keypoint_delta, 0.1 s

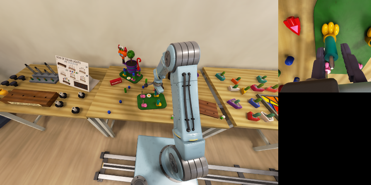R 145 622 523, 0 100 1, 34 1 -94, 28. Base. Camera 693, 0 78 63, 100 0 0

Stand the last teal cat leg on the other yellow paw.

R500500500498500505502500495 B500500500
